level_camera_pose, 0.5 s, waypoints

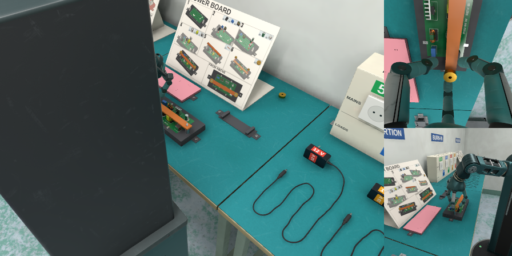R -144 682 839, 0 100 0, -96 0 -30, 45, tips 0 -28 152, 25 14 152, -31 18 154. Base. Camera 754, -1 71 71, 100 2 0
R464670460500600500404500470045t500500500i500500500m500500500 B500500500

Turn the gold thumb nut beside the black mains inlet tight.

R458671467500600500404500471040m507496498 B500500498
